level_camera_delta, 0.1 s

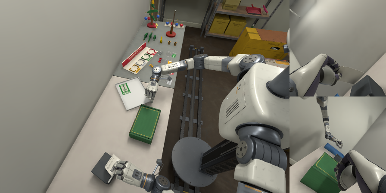R 63 782 524, -16 79 -59, -20 -62 -76, 0, tips 21 45 80, 18 48 125, 6 44 74, -10 40 66, -22 38 60. L -121 729 106, -83 53 18, 46 82 -33, 0, tips 16 -42 124, 23 -54 125, 7 -52 125, -10 -43 56, -22 -42 51. Base. Camera 909, 2 81 59, 100 -2 0

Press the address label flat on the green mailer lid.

R500500500500500500500t500500500i500500500m500500500r500500501l500500500 L520490544504519503500t500493498i499503500m499503499r499500500l501501501 B500500500
